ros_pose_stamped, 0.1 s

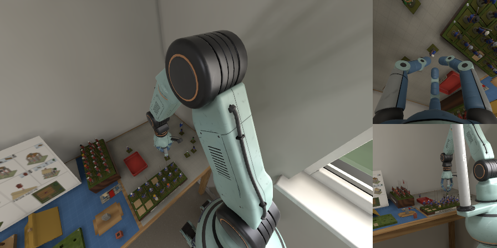R 396 -1 97, -1 1 -100, -11 99 1, 19, tips 0 -18 146, 15 9 146, -15 9 146. Base. Head -41 46. Camera 35 157 698, 53 -45 -72, -65 -76 0
pose: {position: {x: 0.3958, y: -0.0009, z: 0.0974}, orientation: {x: 0.057, y: -0.998, z: -0.005, w: 0.006}}
gripper: {position: 0.0194}
thumb: {thumb_x: 0.0000, thumb_y: -0.0178, thumb_z: 0.1462}
index: {index_x: 0.0152, index_y: 0.0089, index_z: 0.1463}
middle: {middle_x: -0.0152, middle_y: 0.0091, middle_z: 0.1463}
base: {forward: 0.0000, left: 0.0000, turn_left: 0.000}
head: {pan: -0.713, tilt: 0.801}

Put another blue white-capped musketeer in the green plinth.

pose: {position: {x: 0.3976, y: -0.0051, z: 0.0914}, orientation: {x: 0.047, y: -0.999, z: -0.002, w: 0.003}}
thumb: {thumb_x: 0.0000, thumb_y: -0.0171, thumb_z: 0.1462}
index: {index_x: 0.0153, index_y: 0.0090, index_z: 0.1463}
middle: {middle_x: -0.0150, middle_y: 0.0088, middle_z: 0.1463}
base: {forward: -0.0001, left: 0.0002, turn_left: 0.000}
